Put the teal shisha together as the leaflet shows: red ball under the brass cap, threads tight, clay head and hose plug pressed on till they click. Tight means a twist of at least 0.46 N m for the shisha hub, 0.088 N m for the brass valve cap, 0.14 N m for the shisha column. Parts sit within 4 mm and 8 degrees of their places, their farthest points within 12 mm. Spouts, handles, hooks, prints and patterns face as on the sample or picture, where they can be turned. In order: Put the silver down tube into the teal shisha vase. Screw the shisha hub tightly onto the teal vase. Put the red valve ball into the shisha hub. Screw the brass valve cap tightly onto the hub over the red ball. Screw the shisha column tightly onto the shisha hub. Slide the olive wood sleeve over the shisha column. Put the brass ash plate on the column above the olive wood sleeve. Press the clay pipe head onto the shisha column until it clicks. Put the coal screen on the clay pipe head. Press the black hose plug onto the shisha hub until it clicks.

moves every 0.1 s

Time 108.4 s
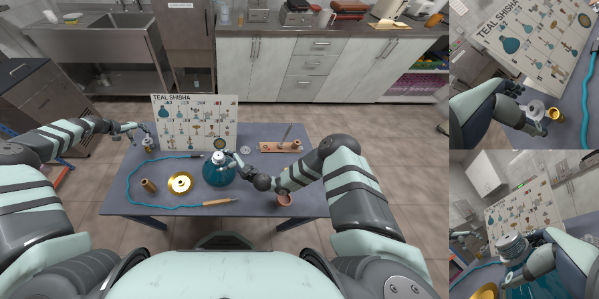C555 R495642336403522509509500600081t513491603i518588605m503588605r490588602e577584308 L397644371514599498457504410078t513506604i518416605m503415605r489415602e394567287 E500555

L502511511503514510500
L501510510503514510500
L501506507502510507500
L502502502501504503500
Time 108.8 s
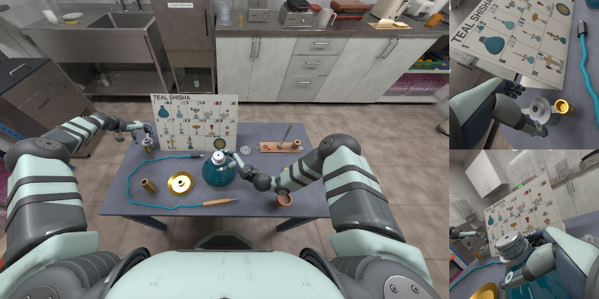C555 R495642336403522509509500600081t513491603i518588605m503588605r490588602e577584308 L397649376501600500439500420078t513506604i518416605m503415605r489415602e400572294 E500555

hold
hold
hold
hold
hold
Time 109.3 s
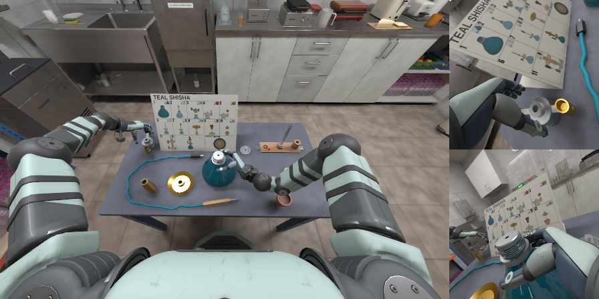C555 R495642336403522509509500600081t513491603i518588605m503588605r490588602e577584308 L397649376500600500439500421078t513506604i518416605m503415605r489415602e400572294 E500555

L502498498
L502497497
hold
hold
hold
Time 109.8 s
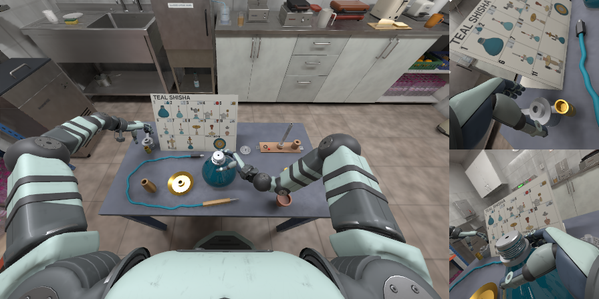C555 R495642336403522509509500600081t513491603i518588605m503588605r490588602e577584308 L397648376500600501439500421078t513506604i518416605m503415605r489415602e400572294 E500555

R501499499t500507501i500494501m500496500r500497500 L501508499
R501499498t500509501i500493501m500495500r500495500 L501517500501501501500
Rt500508501i500494500m500495500 L502520500
Rt500506500i500496500m500495500r499500500 L501518499
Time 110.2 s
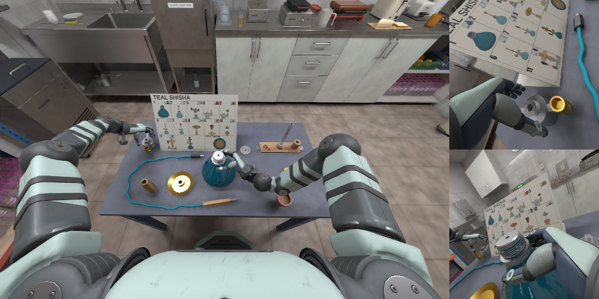C555 R495642336403522509509500600070t513499604i518581606m503583605r490585602e577584308 L397655376499600501438500421078t513506604i518416605m503415605r489415602e401577295 E500555

Rt500506500i500496500m500495500r500501500 L501516499
R501499498t500505500i500495500m500495500 L501512499
Rt500506500i500495500m500495500 L501506498
Rt500506500i500495500m500495500 L501501498
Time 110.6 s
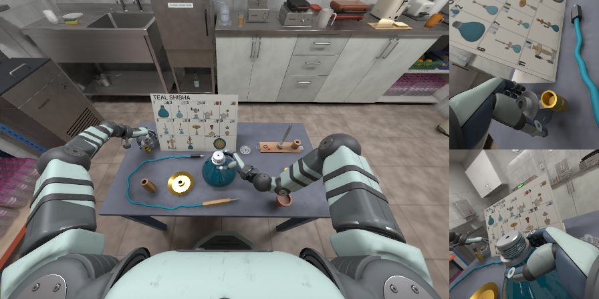C555 R495642335403522509509500600058t513505604i518575605m504577605r490586602e577584308 L397661376499600501438500421078t513506604i518416605m503415605r489415602e403583296 E500555

Ri500495500m500500501
Rt499500500i500495500
Ri499500500 Lt500498500i500502500m500501500r500502500
Rt500511500i500495500m500496499r500498500 Lt500494500i500505500m500505500r500505500
Rt501522497i500489499m500493499r500497501 Li500505500r500505500
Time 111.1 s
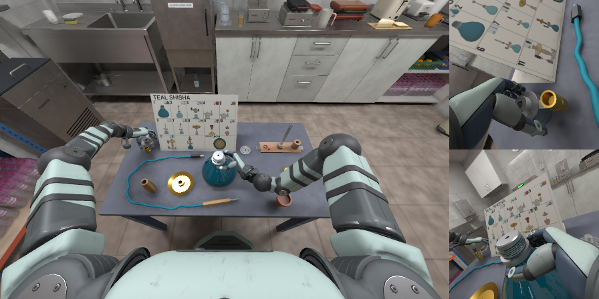C555 R495642335403522509509500600055t513507605i517572605m504577606r490586602e577584308 L397661376499600501438501421073t513503605i518418605m503417605r490417602e403583296 E500555

Rt502529495i500485499m500491499r500495501 Lt500495500i500504500m500505500r500505500
Lt500495500i500504500m500505500r500505500
Rt500528494i500485498m500489499 Lt500495500i500504500m500505500r500505500
Lt500495500i500504500m500505500r500505500
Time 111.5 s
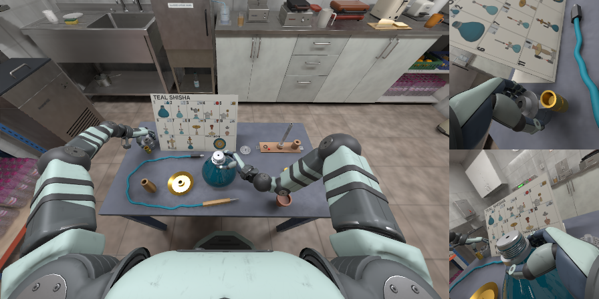C555 R495642335403522509509500600050t514510605i517569605m504576605r490585602e577584308 L397661376499600501438501421061t513497605i518424605m504424605r490424602e403583296 E500555

Lt500495500i500504500m500505500r500505500
Ri501486498 Lt500495500i500505500m500505500r500505500
Lt500501500i500505500m500505500r500505500
Lt500499500i500500499m500501500r500504500
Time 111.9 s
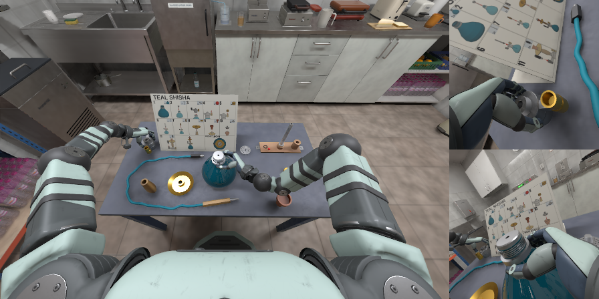C555 R495642335403522508509500600050t514510605i517569605m504576605r490585602e577584308 L397661376499600501438501421054t513495604i518429605m503428606r490431602e403583296 E500555

Lt501481498i500508499m500504499
Lt502463492i499518498m500509498
Lt504453484i499525496m500514497
L502497499i499526496m500515497r500507499
L502488499t503455483i499529494m501518496
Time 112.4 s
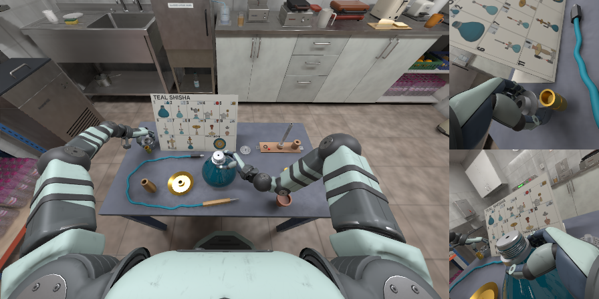C555 R495642335403522508509500600050t514510605i517569605m504576605r490585602e577583308 L397661376499600501438500421050t514490604i518429605m502428605r489432602e403583296 E500555

L502477499r500508499
L501467498
L502463496500502500500
Rt499528493m499490499 L504460489500508500500
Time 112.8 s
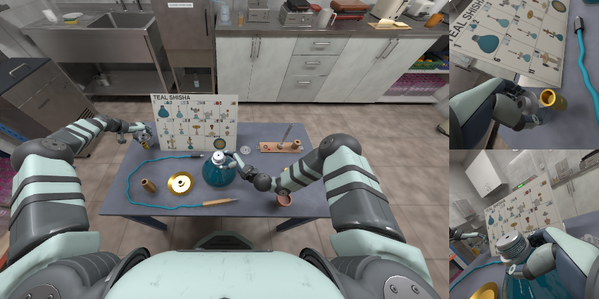C555 R496642335403522508509500600050t514509605i517568605m504576605r490585602e577583308 L397649376499600501438501422049t514491605i517429605m502428605r489433602e400572294 E500555

L507460481500514500500
L509461476500518500500
L510463475500519500500
L514466476500519500500
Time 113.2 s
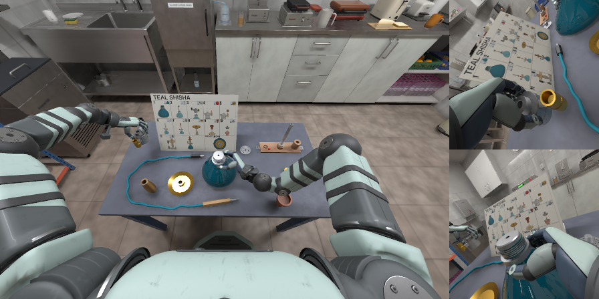C555 R496642335403522509509500600050t514509604i517568605m504576605r490585602e577584308 L400634367499600501421500439049t514491605i517429605m502428605r489433602e397558289 E500555

L518468477500519500500
L522472478500519500500
Rt498528494 L526475479500519500500t501454482r501507499
L530477481500519500500e506483497
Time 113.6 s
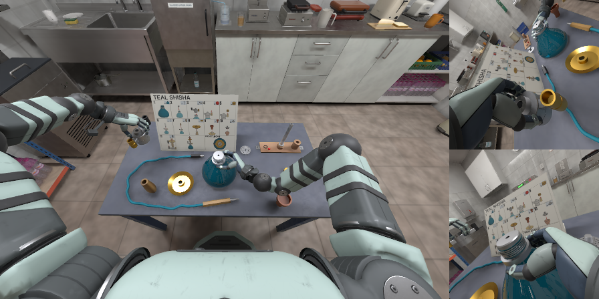C555 R496642335403522509509500600050t514509604i517568605m504576605r490585602e577584308 L409622358499600501407500464049t514491605i517429605m502428605r489433602e398546285 E500555

L532478482500519500500
L533480483500519500500
L533483484500519501500
L535485486500519500500
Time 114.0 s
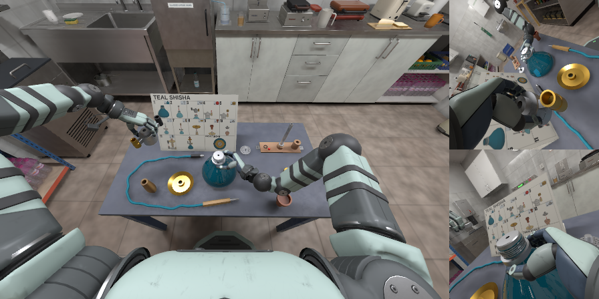C555 R495642335403522509509500600050t514509604i517568605m504576605r490585602e577583308 L423615351499600501400499492049t513491605i517430605m503428605r489433602e402539284 E500555

L536485487500519500500
L535487488500519500500
L535489489500519500500
L534490490500519500500
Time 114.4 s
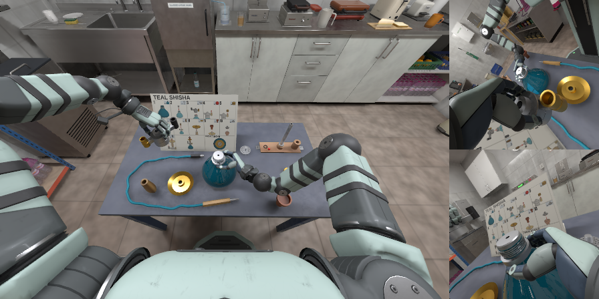C555 R495642335403522509509500600050t514509604i517568605m504576605r490585602e577583308 L438610346499600501402499521049t513491605i517430605m503428605r489433602e410533286 E500555

L534491491500519500500
L533492493500518500500
L533493493500519500500
Rt497528494i502486498 L532495493500519500500
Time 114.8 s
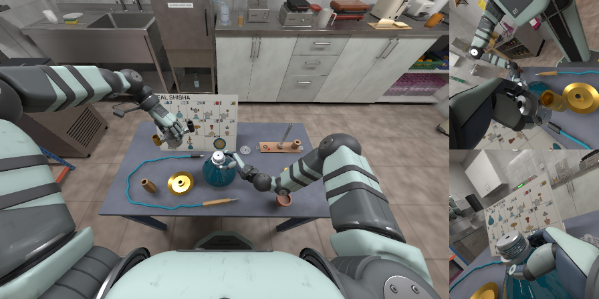C555 R495642335403522509509500600050t514509604i517568605m504576605r490585602e577583308 L452607343499600501412498548049t513491605i517430605m503428605r489433602e419531291 E500555

L533496494500519500500
L532497495500518500500
L531498494500518499500
L531500493500519499500
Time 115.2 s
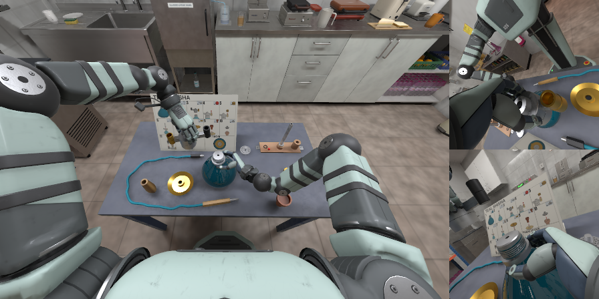C555 R495642335403522509509501600050t514509604i518568605m504576605r490585602e576583308 L466607341499600501430499571049t513491605i517430605m503428605r489433602e430532295 E500555

L532502493500519500500
L535503493501518500500
L536505492500518500500
L536506491500519500500
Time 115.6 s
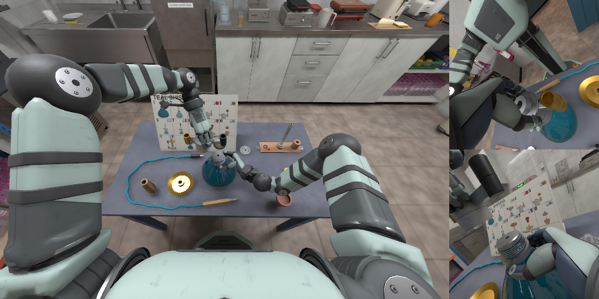C555 R495642335403522509509501600050t514509604i518568605m504576605r490585602e576583308 L481609338499600501453498588049t513491605i517430605m503428605r489433602e443535300 E500555

L534508491500518500500
L526511492500513500500
L515514495500507499500t501454482m502518496
L506509497501503499500
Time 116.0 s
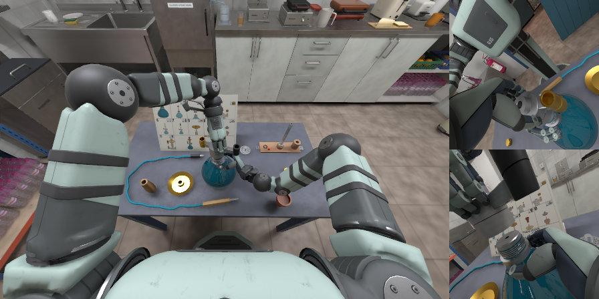C555 R495642335403522508509501600050t514509604i518568605m504576605r490585602e576583308 L493615335500600501472499596049t513491605i517430605m503428605r489433602e453539302 E500555

L501502499501501500500
hold
L499498498
hold
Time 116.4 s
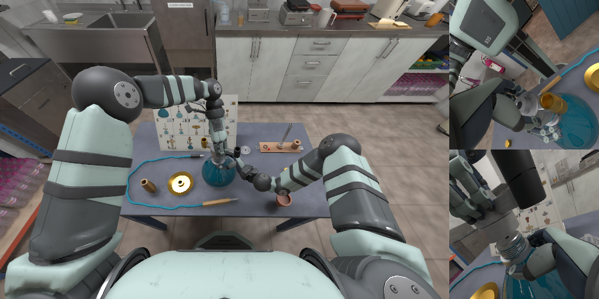C555 R495642335403522509509501600050t514509604i518568605m504576605r490585602e576583308 L493616335499600502472498596049t511491605i518430605m503428605r489433602e454539302 E500555

hold
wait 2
Le500508504
Rt496529493i501487498r499497500 L500498499
Lt504454482e500511506
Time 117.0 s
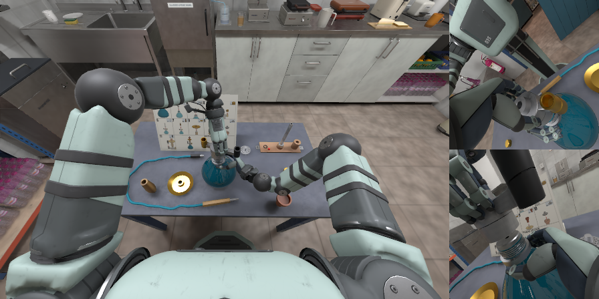C555 R495642335403522509509501600050t514509604i518568605m504576605r490585602e576583308 L493616336499600502472498596049t511491605i518430605m503428605r489433602e455541303 E500555

R501500499 L500499499500502499500
R501501499 L498502499500506499500
R501502499r499495501 L499503498500509499500
R501503499 L499504498499509500500
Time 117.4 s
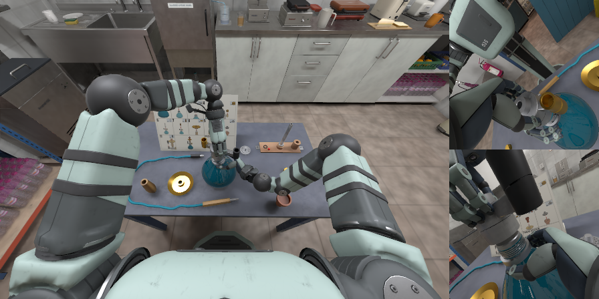C555 R495642335403522509509500600050t514509604i517568605m504576605r490585602e576584308 L493617336500600502480498598049t511491604i518430605m503428605r489433602e456544305 E500555

R501504499 L499505499500507500500t505454482m501517496
L499506499
L500506499
L500506499
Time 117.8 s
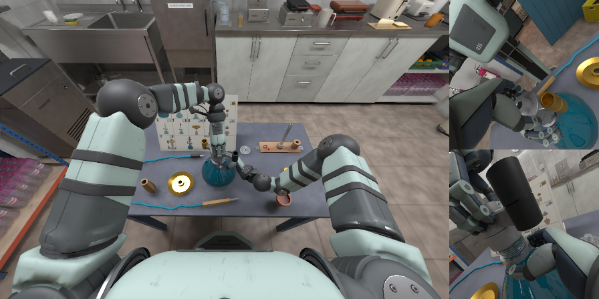C555 R495642336403521509509500600050t514509604i518568605m504576605r490585602e576584308 L493620336500600502486498599049t512491604i518430605m503428605r489433602e458546306 E500555

L500506500
L499506500
L499505499500512500500
Rt494529494i501487499r499496501 L500501500500533500500
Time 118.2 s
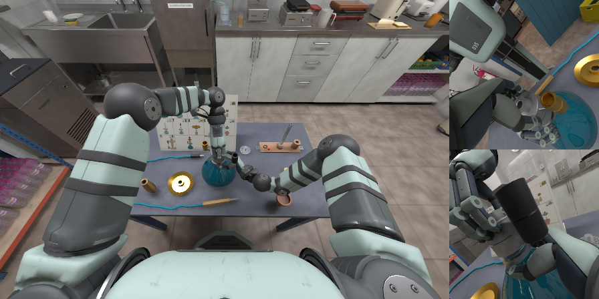C555 R495642336403521509509500600050t514509604i518568605m504576605r490585602e576584308 L493623336501600502493498600049t512491604i518430605m503428605r489433602e460549306 E500555

L499500501500548500500
L499499501500553500500
L499499501500542500500
L498499499500520500500
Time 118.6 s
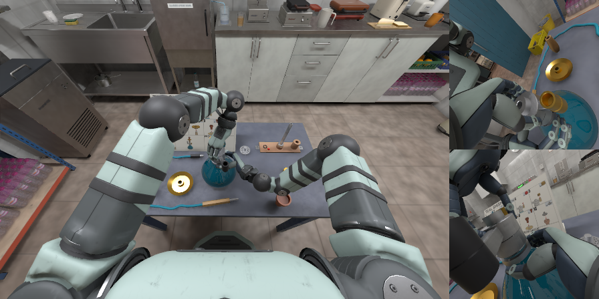C555 R495642336403521509509500600050t514509605i518569606m504576605r490585602e575584308 L493624337501600501558498581049t512491604i517430605m503429605r489433602e472553304 E500555

hold
hold
L497500499t503463491i499520497m501512498r500505499
Lt501486499i500507500m500504500r500502500
Lt501500500i500499500m500499500r500499500
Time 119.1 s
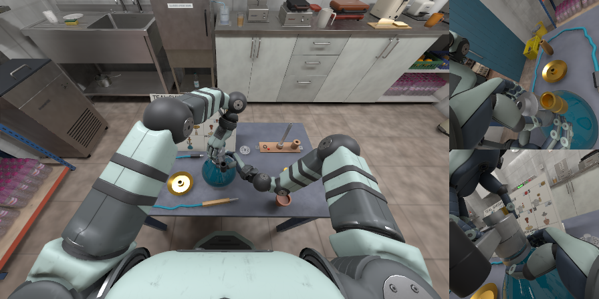C555 R495642336403521509509500600050t514509605i518569606m504576605r490585602e575584308 L493624337501600501562498578051t512493605i517431606m503429605r489434602e473553304 E500555

Lt500500499
Lt500499500i500499500m500499500r500498500
Rt493529493 Lt501499500i500499500m500499500
Lt501501500i500497500m500497500r500497500
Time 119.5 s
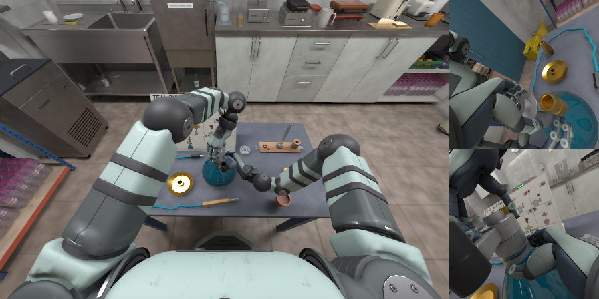C555 R495642336403521509509500600050t514509605i518569606m504576605r490585602e576584308 L493624337501600501562498579055t511496604i517429606m503428605r489432602e473554304 E500555

L499500498500500500500t501503500i500493500m500493500r500494500
Lt502507500i500491500m500491500r500491500
Lt501508500i500489500m500490500r500489500
Lt500508500i500490499m501489500r501489500
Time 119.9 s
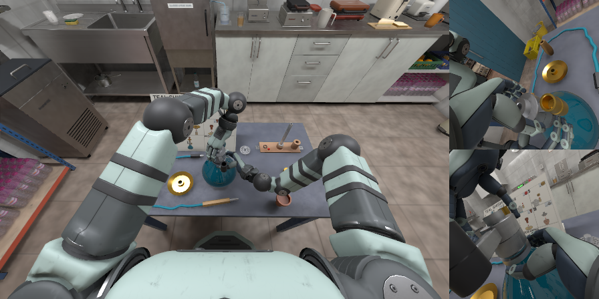C555 R495642336403521509509500600050t514509605i518569606m504576605r490585602e576584308 L493624337501600501562499578071t513502604i517419606m503418606r489423602e473554304 E500555

Lt500504500
Lm500497499r500496500
Li500501500m500501499
Lm500502500
Li500502500m500502500
Lm500503500
hold
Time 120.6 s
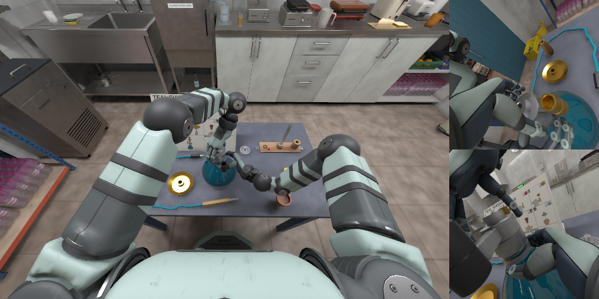C555 R495642336403521509509500600050t514509605i518569606m504576605r490585602e576584308 L493624337501600501562499579078t513506604i517416605m503415605r489415602e473553304 E500555

hold
L498500499
Rt492528493i502486498m499489500r500496500 L496500499
hold
hold
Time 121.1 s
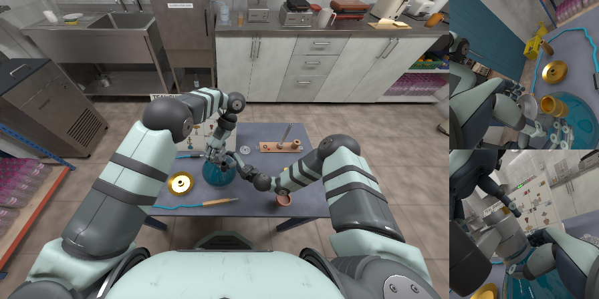C555 R495642336403521509509500600051t514510605i519569605m504577606r491585602e576584308 L492624337501600501562499579078t513506604i517416605m503415605r489415602e473553304 E500555

hold
L499489498
L499477498500499500500
Ri501486498r499495501 L500470498500495500500
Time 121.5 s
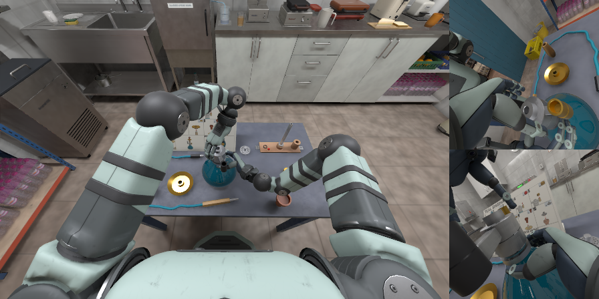C555 R495642336403521509509500600051t514510605i519569605m505577606r491586601e576584308 L492618337501600501561499580078t513506604i517416605m503415605r489415602e472550303 E500555

L500470498500490500500
L501478499500486500500
L502488499500483500500
L503494498500481500500
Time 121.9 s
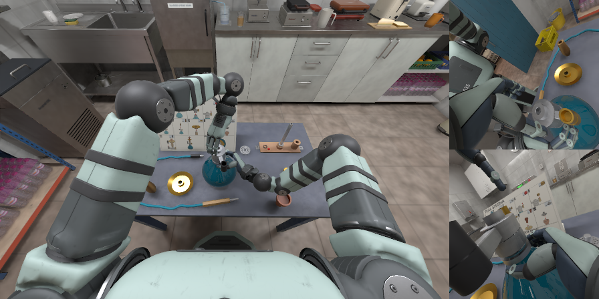C555 R495642336403521509509500600051t514510605i519569605m505577606r491586601e576584308 L493609337500600501541499591078t513506604i517416605m503415605r489415602e466545303 E500555

L503495498500481500500
L503496498500481500500
L503496498500481500500
L504496497500481500500
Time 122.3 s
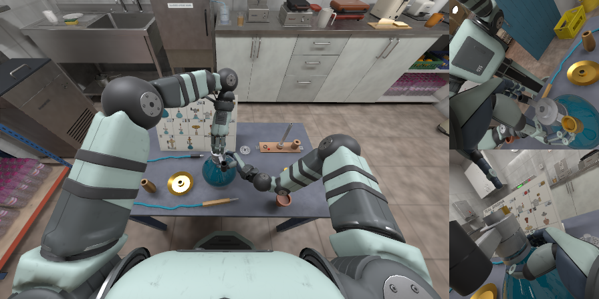C555 R495642336403521509509500600051t514510605i519570605m505577606r491586601e576584308 L495608336500600501513499599078t513506604i517416605m503415605r489415602e461544304 E500555

L505497497500481499500
L505497498501481499500
L505497498500481500500
L506497497500481500500
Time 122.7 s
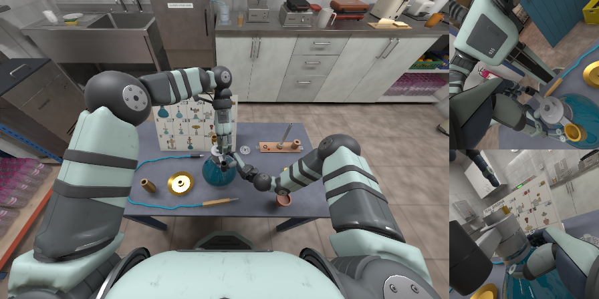C555 R495642336403521509509500600051t514510605i519570605m505577606r491586601e576584308 L498607336500600501484499599078t513506604i517416605m503415605r489415602e457542303 E500555

L507498497500481500500
L507497497500481500500
L507498497500482500500
L507499496500482500500
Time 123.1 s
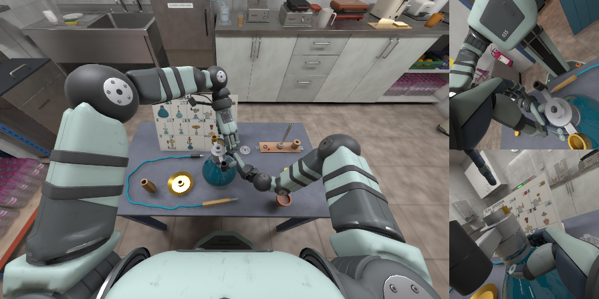C555 R495642336403521509509500600051t514510605i519570605m505577606r491586601e576584308 L501606335500600501457499590078t513506604i517416605m503415605r489415602e453539302 E500555

L508499495500481500500
L508499495500481499500
L509500495501481499500
L509501493500481500500
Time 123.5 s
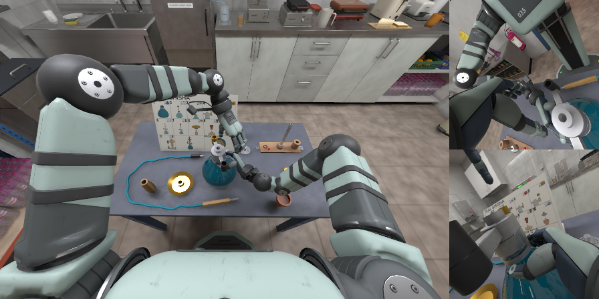C555 R495642336403521509509500600051t514510605i519570605m505577606r491586601e576584308 L506606333500600501433499574078t513506604i517416605m503415605r489415602e449534300 E500555

L510502492500481500500
L511503492500481500500
L511504491500482500500
L510505490500483500500
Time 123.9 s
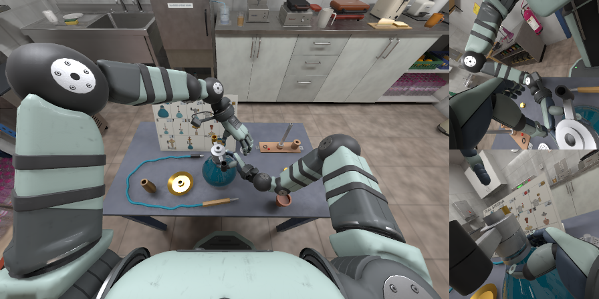C555 R495642336403521509509500600051t514510605i519570605m505577606r491586601e576584308 L510608330500600501415500552078t513506604i517416605m503415605r489415602e447530297 E500555

L509504491500485500500
L505502494500491500500
hold
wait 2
Rt491527493r498494501 Lt504497501i500498500
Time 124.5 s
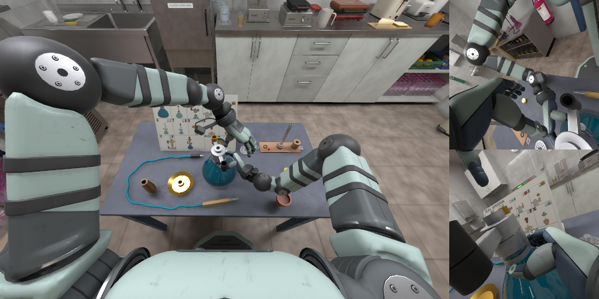C555 R495642336403521509509500600051t514510605i519570605m505577606r491586601e576584308 L512609328500600501409500542078t513506604i517416605m503415605r489415602e447528295 E500555

Lt528480501i501488496m500492500r500497499
Lt547456490i503478489m500480498r499488497
Lt543436473i504473483m500467489r498480492
Lt513430461i504477481m500471486r497475488
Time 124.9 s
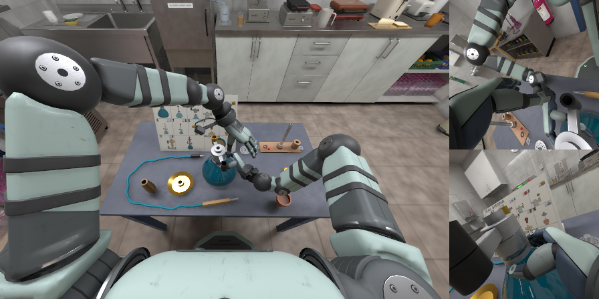C555 R495642336403521509509500600051t514510605i519570605m505577606r491586602e576584308 L512609328500600501409500542060t560467595i520394595m503394602r488403599e447528295 E500555

Lt489448468m500482488r497481488
L500500499m500491493r498489492
Lt492492496i499501501m500497497
Lt496504504i495518515m500516510r500506504
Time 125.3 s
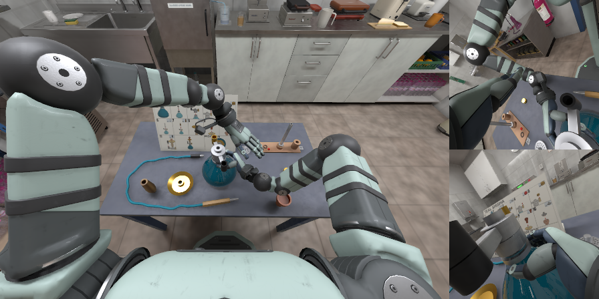C555 R495642336403521509509500600051t514510605i519570605m505577606r491586602e576584308 L513609328500600501409500542026t552416565i522381583m503375590r485384587e447528296 E500555

Lt493517510i492544525m500557514r502539514
Lt484528509i494567519m501581486r505573496
Lt475536500i497560507m502565464r506570465
Lt477530494i500535498m502530464r503540459
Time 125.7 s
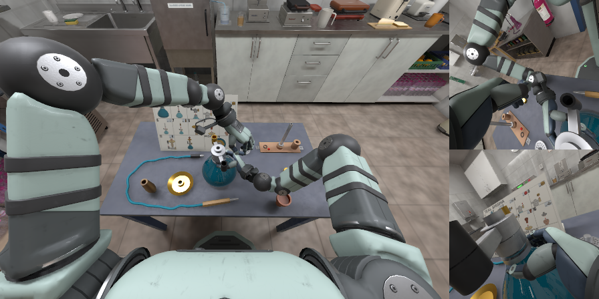C555 R495642336403521509509500600051t514510605i519570605m505577606r491586602e576584308 L513609328500600501409500542000t535442574i514445608m504457583r490456585e447528296 E500555

Lt484520495i500511498
Lt492508498m500502494
Lt497504498m500500495r500500495
L498501499t498502498i500502499r500500496
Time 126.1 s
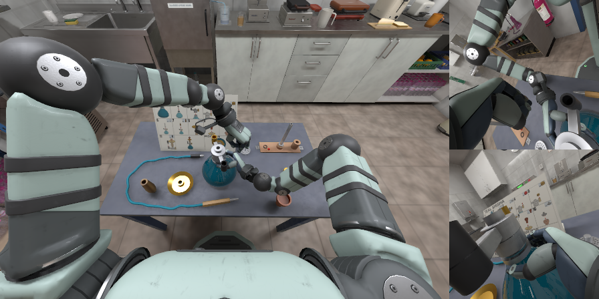C555 R495642336403521509509500600051t514510605i519570605m505577606r491586602e576584308 L513609328500600501409500542000t519461569i514455606m505464564r491466559e447528295 E500555

L495504499i501504499
R498503496 L493509497
L494514495e496506504
L495516492
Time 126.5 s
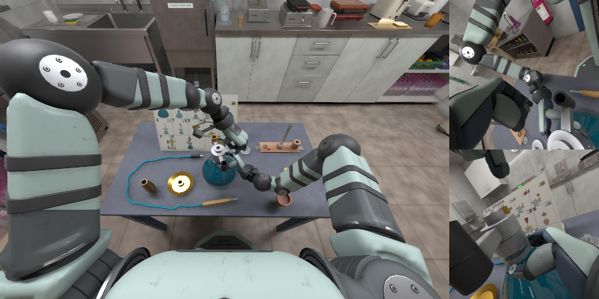C555 R495642336403521509510500600051t514510604i518570605m505577606r490586602e576584308 L510613328500600501409500542000t518463568i515459605m505463562r491467556e446529296 E500555

L494515490
L491513488
L488509486
L484504485
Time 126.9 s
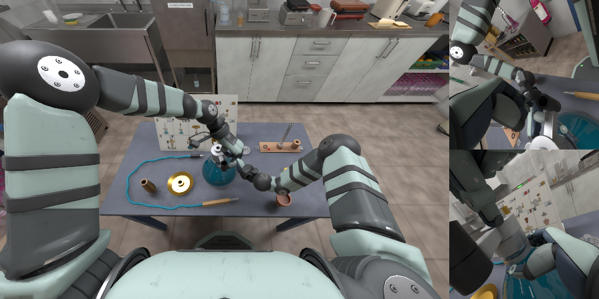C555 R495642336403521509509500600051t514510604i518570605m505577606r490586602e576584308 L507619323500600501409500542000t518463568i515459605m505463562r491467556e444529296 E500555

L480501485
L474500486
L466500489
L462500496i500501500
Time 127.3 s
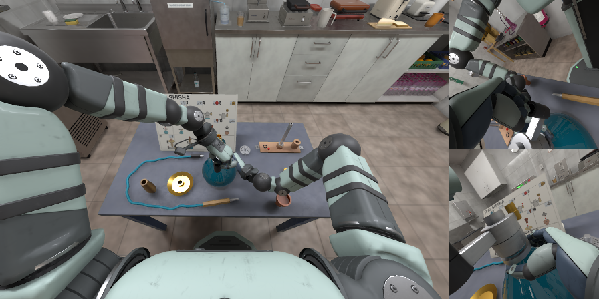C555 R495642336403521509510500600051t514510605i518570605m505577606r490586602e576584308 L496620318500600501409500542000t518463568i515459605m505463562r491467556e437525292 E500555

Rr499493501 L462500503500500500500i500502499
L464499511
L466500518500500500500i500502499
L471500525
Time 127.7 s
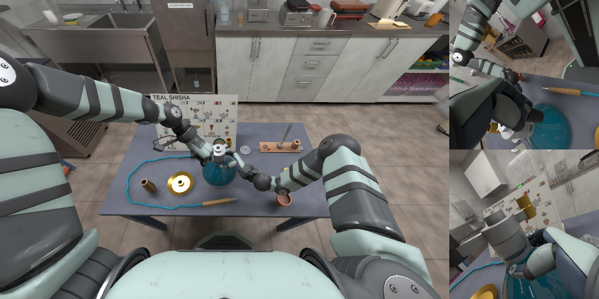C555 R495642336403521509510500600051t514510604i518570605m505577606r491586601e576584308 L480620323500600501409500542000t518463568i514460604m505463562r491467556e430525290 E500555

L478500530i500502499
L485500534
L492500536
L500499537i500501500
